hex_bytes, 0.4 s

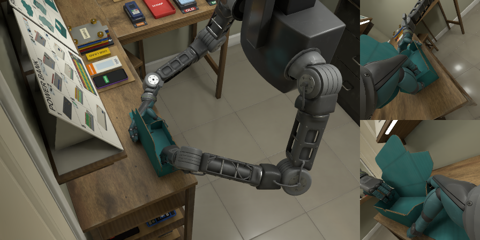R -110 1280 905, 44 44 -79, -83 -14 -54, 96, tips 14 -22 117, 21 116 119, 4 116 120, -13 116 116. L -23 1270 745, -13 99 -7, 43 -1 -90, 4, tips 15 -39 123, 20 -58 125, 4 -60 122, -12 -59 121. Base. Camera 2110, 0 80 60, 100 0 0

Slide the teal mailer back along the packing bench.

6C26324D86457B78D900083D8057F78008008008008008008008008007EF45980883D8049EBFEC800800800800800800800800800800800800800800800
